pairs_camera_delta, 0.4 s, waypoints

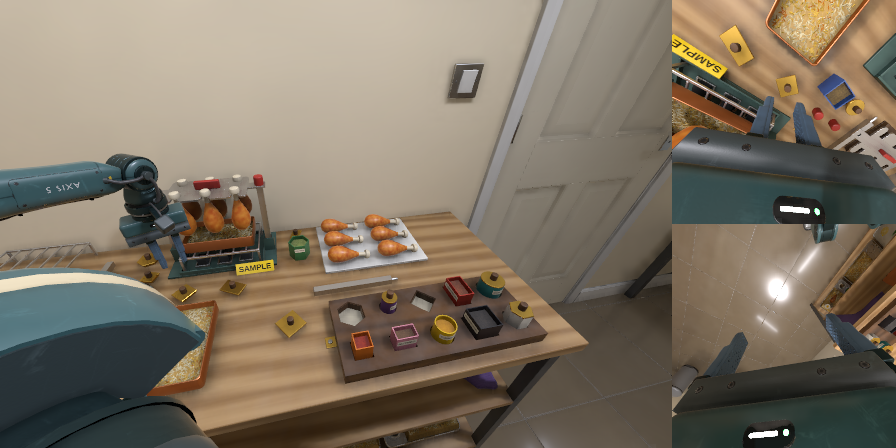R 499 197 56, 0 82 57, -83 -32 46, 110. L -367 79 599, 1 83 56, -83 32 -46, 29. Base. Head 34 34. Camera 524, 0 -82 -57

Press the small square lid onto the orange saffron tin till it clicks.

R: position x=+0 y=+0 z=+0 | L: position x=-13 y=+2 z=+0 rotation rx=+0.8 ry=-0.7 rz=+0.1 grip=+3 | base forward=+0 left=+0 turn_left=+0.0
